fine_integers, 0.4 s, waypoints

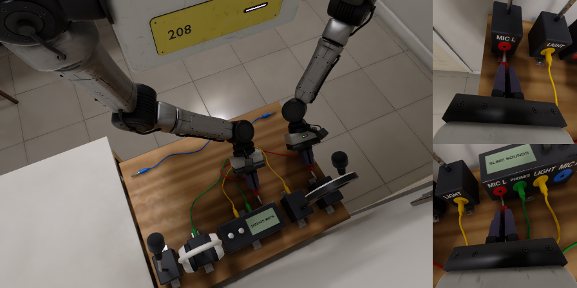R 220 63 49, 85 -6 -53, -7 -100 0, 5. L 220 262 49, 85 -6 -53, -7 -100 0, 5. Base. Camera 396 -144 910, -37 17 -91, 40 91 0
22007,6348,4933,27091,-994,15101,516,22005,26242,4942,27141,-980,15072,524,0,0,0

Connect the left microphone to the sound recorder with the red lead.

23370,6387,5000,27092,-1001,15102,12,23442,26338,5027,27130,-1048,15074,39,-23,29,-9
